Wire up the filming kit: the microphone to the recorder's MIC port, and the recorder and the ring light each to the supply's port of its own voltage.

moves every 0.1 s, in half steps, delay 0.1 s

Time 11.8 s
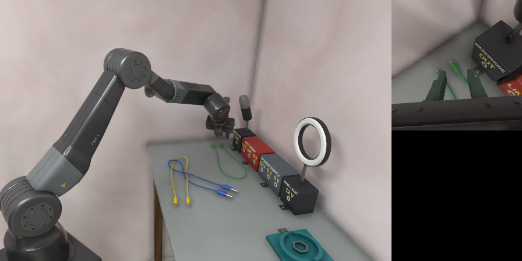C523 R538626535518575564596500473036e457543450

R500510504
R498502502
hold
hold
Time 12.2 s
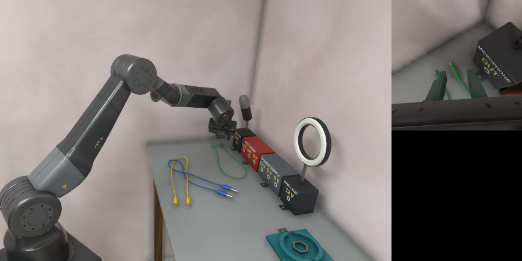C523 R538628536516575564597500475036e458544451

hold
hold
R496496498
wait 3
R499506506500498500500
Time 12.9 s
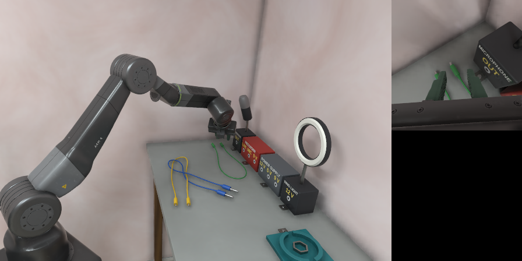C523 R538628536517575564597500475036e458544451

R499516512500496500500
R500528518500492500500
R501536522500492500500
R501534520500494500500
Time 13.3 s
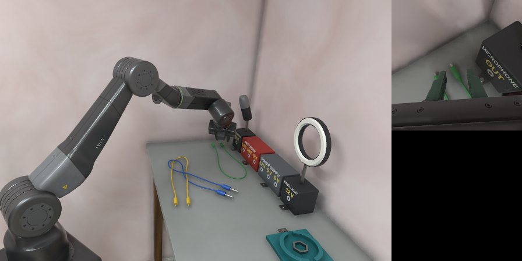C523 R539633540514575565598500479036e461549454

R500526514
R499516506
R498510504
hold
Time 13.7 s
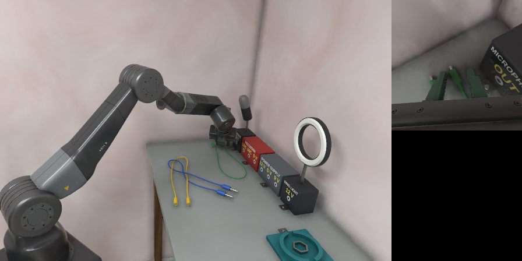C523 R539638542512575565598500481036e463552457

hold
R500498498500500500464
hold
hold
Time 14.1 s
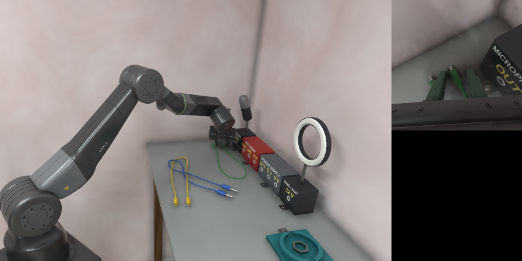C523 R539639543512575565598500481036e463552457

hold
hold
hold
hold
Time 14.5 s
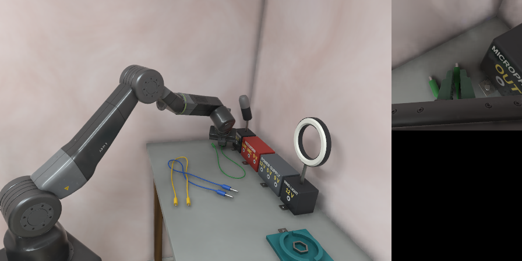C523 R539639543512575565598500481011e463552457

hold
R499486496
R501470488500502498500
R507452463500512498500
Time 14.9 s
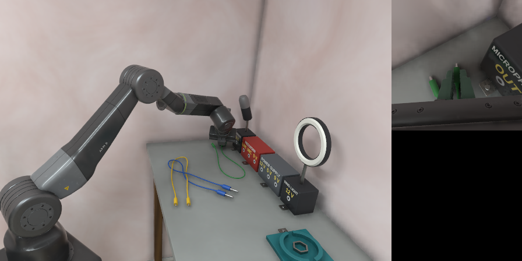C523 R539637542512575565598500481011e462551455

R512444437500522500500
R517448413500530500500
R519458400500534500500
R520468392500534500500
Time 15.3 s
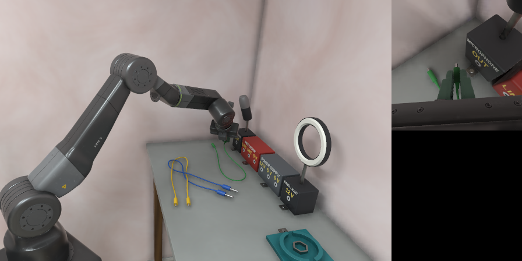C523 R542626527525575562593500463011e456538445

R520476390500534500500
R522482388498534500500
R522486388498534500500
R522492386498534500500
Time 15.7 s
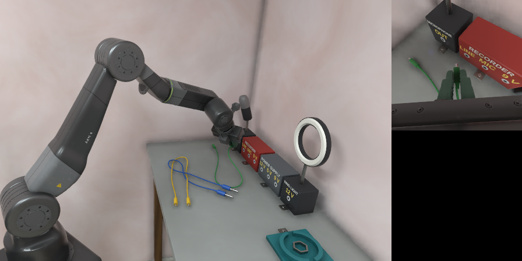C523 R547621502540575553580500440011e450530434

R523494384500534500500
R522498386500532500500
R524502386498532500500
R526506386498532500500
